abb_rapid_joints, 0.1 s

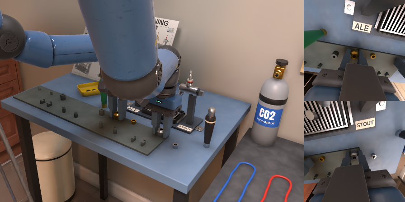R joints -19 22 60 0 -82 18, 532 -64 864, 0 0 -100, 0 -100 0, 26. L joints -14 20 63 0 -83 15, 533 100 865, 0 0 -100, 1 -100 0, 25. Torso joints 831. Base. Camera -143 -435 1360, 76 46 -46, 54 -84 4
T_ROB_R: MoveAbsJ [-18.6,21.5,60.0,-0.1,-81.5,18.3], vmax, fine, tool0;
T_ROB_R: g_MoveTo 25.6;
T_ROB_L: MoveAbsJ [-14.3,19.8,62.8,0.1,-82.6,14.7], vmax, fine, tool0;
T_ROB_L: g_MoveTo 25.3;
Set_torso [831.2];
Set_base [0.0,0.0,0.0];

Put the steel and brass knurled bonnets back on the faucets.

T_ROB_R: MoveAbsJ [-18.6,20.5,65.6,-0.1,-86.1,13.3], vmax, fine, tool0;
T_ROB_R: g_MoveTo 0.0;
T_ROB_L: MoveAbsJ [-14.3,18.9,67.7,0.1,-86.6,17.7], vmax, fine, tool0;
T_ROB_L: g_MoveTo 0.0;
Set_base [0.0,0.1,0.0];
